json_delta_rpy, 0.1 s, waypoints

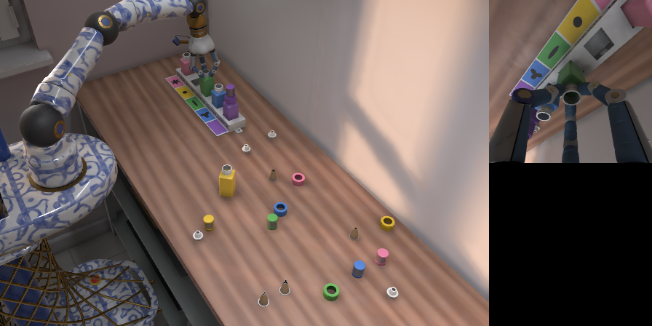R 654 214 120, 7 -7 -100, 97 22 5, 21, tips 0 -17 145, 17 10 146, -16 10 146. Base. Camera -39 -1146 1110, 39 62 -69, 85 -53 1

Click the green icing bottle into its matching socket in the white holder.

{"arm": {"position": {"x": 0.2, "y": -0.1, "z": -0.2}, "rotation": {"roll": 0.4, "pitch": 0.2, "yaw": 0.0}, "grip": 0.05, "thumb": {"thumb_x": 0.0, "thumb_y": 22.0, "thumb_z": -12.1}, "index": {"index_x": -33.4, "index_y": -16.8, "index_z": -24.0}, "middle": {"middle_x": 33.8, "middle_y": -16.5, "middle_z": -25.0}}, "base": {"forward": 0.5, "left": -0.5, "turn_left": 0.0}}
